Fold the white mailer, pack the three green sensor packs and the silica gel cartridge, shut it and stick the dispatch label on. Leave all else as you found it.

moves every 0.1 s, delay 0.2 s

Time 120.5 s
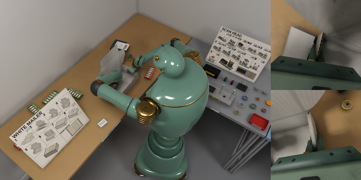C554 R479856556458586529555500583009e567798570 L447861511472595512545502589002e440768448

R500508499
R500509499
hold
hold
R500507499
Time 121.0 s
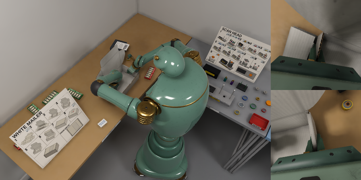C554 R479856556457585529555499583009e568798570 L447861511472595512545502589002e440768448

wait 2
R500508499
R500510499
R500510498
R500510498
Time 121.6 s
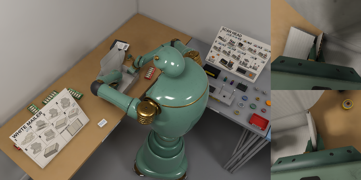C554 R479857556457585529555499583009e568799570 L447861511472595512545502589002e440768448

R500511498
R500511499
R500511499
R500511499
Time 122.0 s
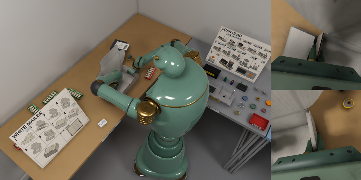C554 R479858556457586529555499583009e567799570 L447861511472595512545502589002e440768448

hold
hold
hold
hold
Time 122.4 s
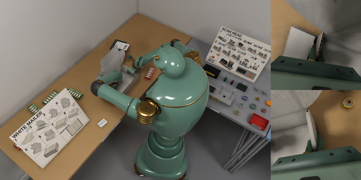C554 R479858556458586529555499583009e567799570 L447861511472595512545502589002e440768448

hold
hold
hold
hold
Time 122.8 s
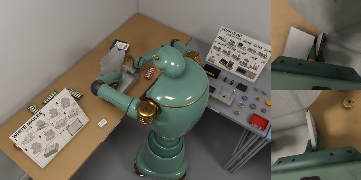C554 R479858556458586529555499583009e567799570 L447861511472595512545502589002e440768448

hold
R500511499
hold
R500512499
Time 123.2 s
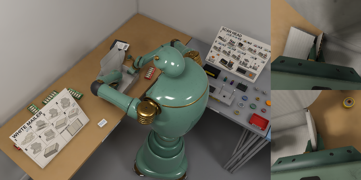C554 R479858556458586529556499583009e567799570 L447861511472595512545502589002e440768448

hold
hold
R499512499
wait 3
R499512499500500501508
hold
hold
R499512499
hold
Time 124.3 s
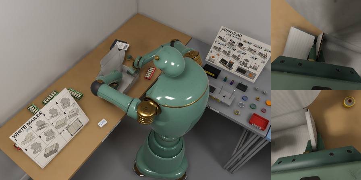C554 R479859556458586528555500583010e567799570 L447861511472595512545502589002e440768448

R499513499
hold
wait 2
R499509499501500501514
R499506499501500501512
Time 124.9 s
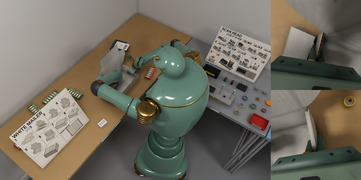C554 R479859555458587528555500583010e567799570 L447861511472595512545502589002e440768448

R499499500
R499493500
R499490500
R500490500
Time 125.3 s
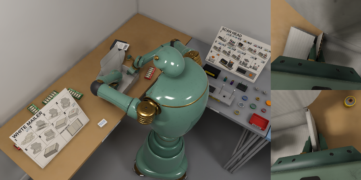C554 R479858555458587528555500583022e567799570 L447861511472595512545502589002e440768448

R500494501
hold
hold
hold
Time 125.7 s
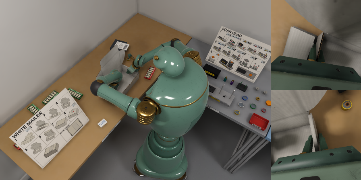C554 R479855555458586529555499583022e567798570 L447861511472595512545502589002e440768448

R500500500500500500478
hold
hold
hold
hold
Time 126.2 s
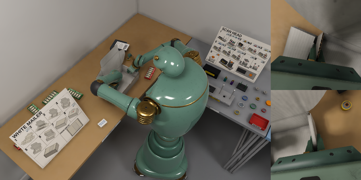C554 R479855556458586529555500583009e568798570 L447861511472595512545502589002e440768448

hold
L500505499500500500515
R499502500 L500504499500500500513
R499504500 L501501499
L504486496
L508469493
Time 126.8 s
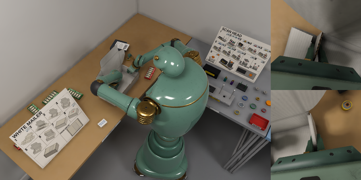C554 R479855555457586528555500584009e568798570 L447861511472595512545502589015e440767448

L510455492502500499500
L510451492503501497500
L508448493507502495500
L505450493511503493509
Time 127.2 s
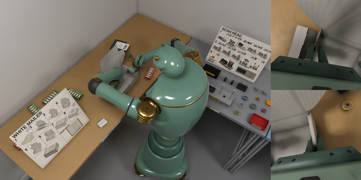C554 R479855555457586528555500584009e568798570 L451845508474595514545499589015e438756442

L501464489513503491500
L496479486514504490513
L493492484515504490500
L491498482515504490511
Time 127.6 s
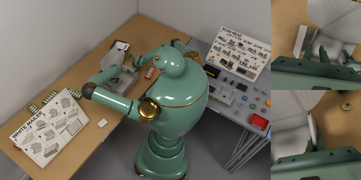C554 R479855555457586528555500584009e568798570 L451830503486594532548478585037e431750424

L491503483515504490500
L491506485515504490510e498522450
L492510489515503491500
L493513492515503491509
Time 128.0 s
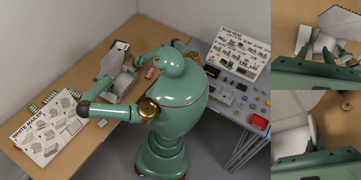C554 R479855555457586529555500583009e568798570 L448830497503586551548454575058e428760401

R501504500 L493516494515504490500
L493518497515504490505
L495521503513503492500
L497521508510502495500
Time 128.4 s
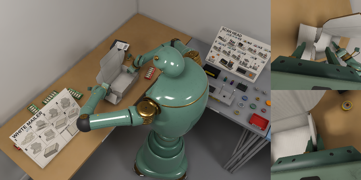C554 R479855555457586529555500583009e568798570 L446836494518572568543433560072e430769389

L499514508506501497500
hold
hold
hold
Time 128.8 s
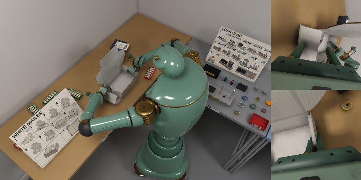C554 R479855555457586529555500583009e568798570 L445842497523564574540425553072e430777389

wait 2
L501500501
hold
L501500500
hold
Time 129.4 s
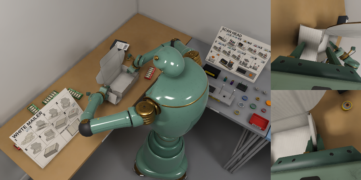C554 R479855555457586529555500583009e568798570 L445842497523564574540425553072e430777390

hold
L497503496500500500520
L494506492500500500536
L494510493
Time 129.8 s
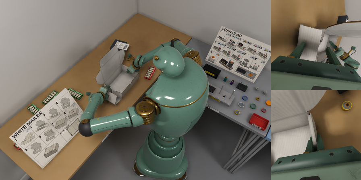C554 R479855555457586529555500583009e568798570 L445842497523564574540425553090e430777389

L498513498499500500500
L503512504
L506508509
L507504511e496495515
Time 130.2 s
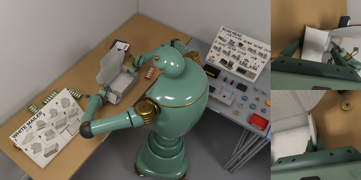C554 R479855555457586529555500583009e568798570 L444847495523564573540425553108e431780389

L507500511500500501488e496493514
Re499498500 L505494508501500500500e498494508
L504490506501500499477e499496502
L502490503502500499500
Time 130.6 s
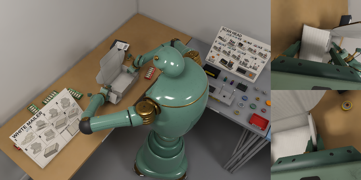C554 R479855555457586529555500583009e568798570 L447847499523564573540425553096e430778394

L501492502502500499497
hold
L500498500
L500499500500500500496
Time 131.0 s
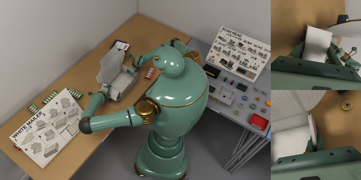C554 R479855555457586529555500583009e568797571 L447844500524562575539423551077e430778393

L500499500500500500490
L500499500500500500514
hold
L500500500500500500491
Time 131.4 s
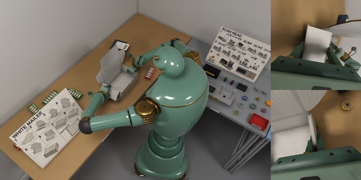C554 R479855555457586529555500583009e568797571 L447844500524562574539424551085e430777393

hold
hold
L502496503501499500509
L504493506501499500503
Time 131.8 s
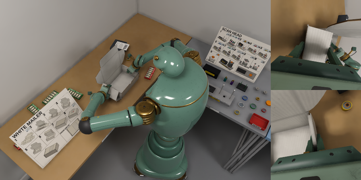C554 R479855555457586529555500583009e567797570 L447844500524562574539424551077e430777393

L505493509500499501500
L504496510499499502474
L502503507498499502500e498495512
L502507506499499502490e499501509
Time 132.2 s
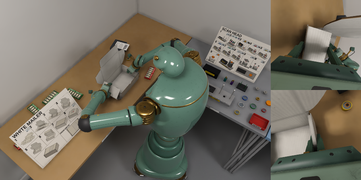C554 R479855556457586529556499583009e568797571 L448842503522563574540425553074e429774396

L503507506499498502490e500507507
L505506511498498503490
L509504517495498505490
L512505521494497507500
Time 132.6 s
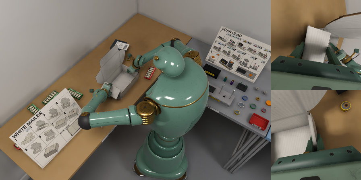C554 R479855556458585530556499583009e567797571 L449844504516568572543429556072e428775399

L511504519495497507500
L508504514496497506500
L506505510496498505490
L505506508495499505500
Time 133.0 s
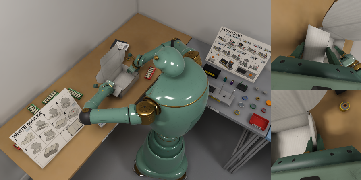C554 R480855557458585530556499583009e568797571 L451845509503578563550444566070e428777408

L504507507496499504500
L503507505496498505500
L502507504496498506490
L501509502495498507500
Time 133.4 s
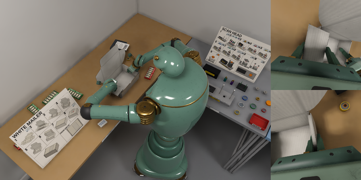C554 R480855557458585530556499583009e568797571 L452847510494583555553456572068e429776416

L499512499494498509500
L497515495493498511500
L494516492490498512500
L493517490487498513500
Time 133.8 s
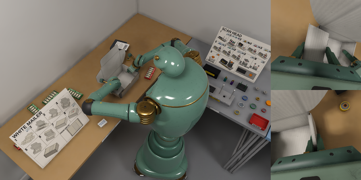C554 R480855556458586530556499583009e567797570 L453847511481584551556467576068e430776422

L492517488487498513500
L491517487488498512500
L490517486484498511500
L491516486480499511500e510491531
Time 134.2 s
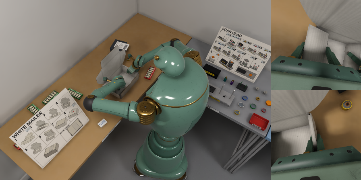C554 R479855555457586529556500583009e566798570 L452847510469583546559479578069e431776428

L491516487482499509500
L491516488
hold
hold
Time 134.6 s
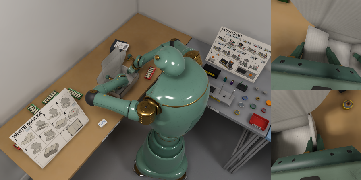C554 R479855554457586529556500583009e566798570 L452847510462584538560491580070e433773434

hold
L497508496495499502500
L503501504499500500528
L507499511501500498500
L509497515501500496527
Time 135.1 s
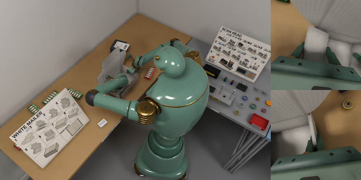C554 R479855554457586529556500583009e567798570 L452847510462584538560491580070e433773434

L507495511504500492500
L503492505508501488500
L499492501511501486500
L498492500512502485500
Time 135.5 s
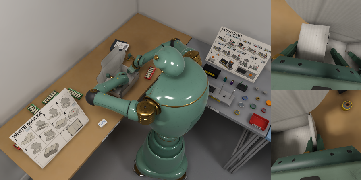C554 R479855555457586529556500583009e567797570 L455846515470585543558481579106e433774432

L498493500512503485500
L498493500512503485503e494505467
L498494499512504485500e496505470
L498495499511504486496e498505473
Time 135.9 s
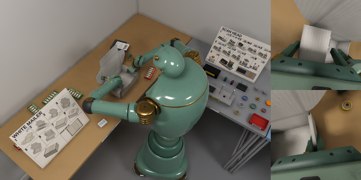C554 R479855555457586529556500583009e567797570 L455843515490582556554457572106e430777418

L499497500508502491500e499503484
hold
hold
hold
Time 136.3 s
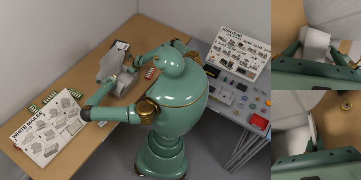C554 R479855555457586529556499583009e567797570 L454841514506575566548440564105e429778411

hold
L499496500506501495503
L498492499511502491500
L497491497514502489500
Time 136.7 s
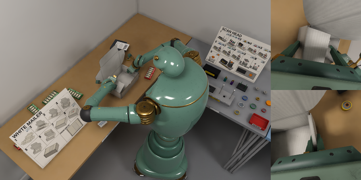C554 R479855556457586529556500583009e567797570 L455841514506574567548439563105e429778410

L497492496514502489472
L496500494510501492500
L495507493505500496460
L497511494500500501477
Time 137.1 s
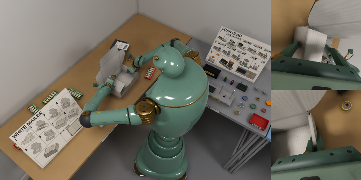C554 R479855556457586529556500583009e568797571 L453838513519559578538422550088e429780401

L498511496497500503500
L499508497497499502500
hold
L501501500499500500500
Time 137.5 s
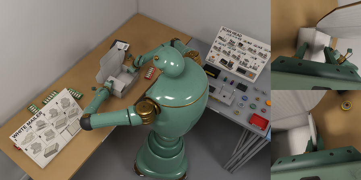C554 R479855556457586529556499583009e567797570 L451842510518559578539423550058e429781400

hold
hold
L501503502494500504500
L502505503489499508503
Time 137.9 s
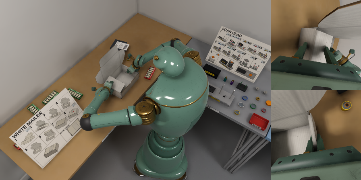C554 R479855556457586529556499583009e567797570 L451842510518560578539423551058e429781400

L501505503490499508500
L500505501493499506496
L500505501493499505500
L501505502492499507496
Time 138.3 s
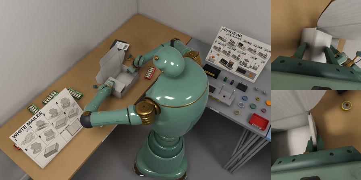C554 R479855556457585529556500583009e567797570 L452844511511570570545434559061e429781405

L502505503491499508500
L502505503491499508497
L501505502492498508500
L500505500493498508495
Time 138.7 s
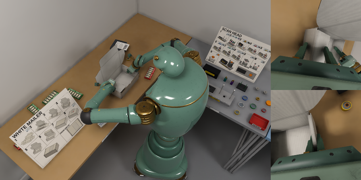C554 R479855556457585529556499583009e567797570 L452846512502578562551446567053e429780412

L500506500494498508500
L500506500494499508490
L499508498493498510500
L499508497492498511490
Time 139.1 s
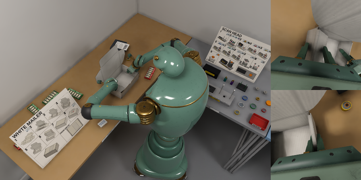C554 R479855556457585530556499583009e567797570 L451848511490584554554459573040e430779418

L498507496491498512487
L498506496491499512490e505494523
L497504495492499510488
L497503495493499509490
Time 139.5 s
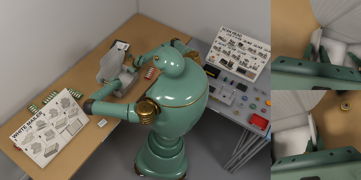C554 R479855556458586530556499583009e567797570 L450850510474586544558477578021e431778426

L498503496492500508492
L498502496490500508493
L499502498492500505494
L499501499497500502495
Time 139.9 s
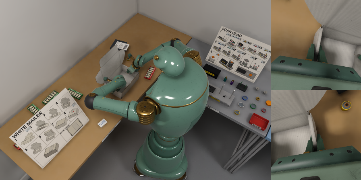C554 R479855555457586529556499583009e567797570 L450851509462586534559494580010e434775434

hold
hold
hold
hold
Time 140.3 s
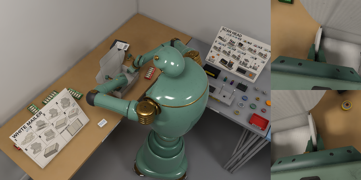C554 R479855555457586529556500583009e567797570 L449851508459586530559500581008e434775436

hold
L500501500500500500506
hold
L501503501
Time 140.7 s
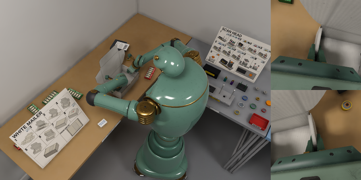C554 R479855555457586529556500583009e567797570 L449851508459586530559500581008e434775436

L501506501
L500509500
L500512500
L501513500500501499506
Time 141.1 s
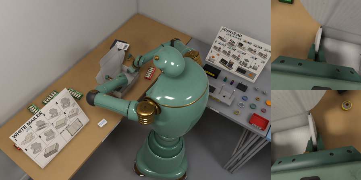C554 R479855555457586529556500583009e567797570 L449851508458586530559500581009e434775436

L501514500
L501512500
L501510500
hold
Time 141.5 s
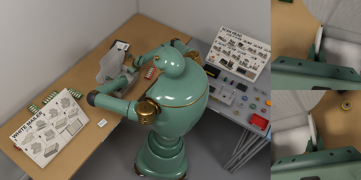C554 R479855555457586529556500583009e567797570 L449854508458585531559500581009e435777436

hold
hold
hold
L501508501
